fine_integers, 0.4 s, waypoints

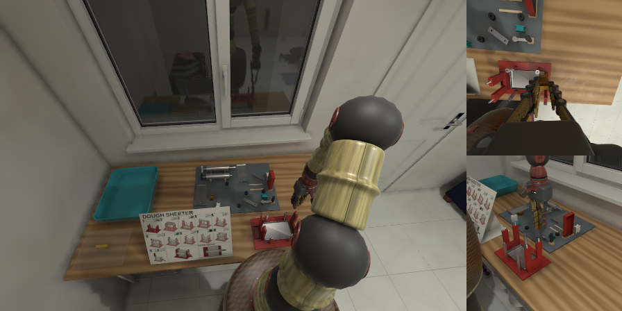R 308 -345 227, 2 0 -100, -28 -96 -1, 19. Base. Camera 46 150 1089, 60 -31 -74, -46 -89 0
30803,-34530,22741,-31062,4441,-276,1853,0,0,0

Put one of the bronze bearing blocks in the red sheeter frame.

24343,-32960,19759,-30796,5924,15,0,-21,5,0
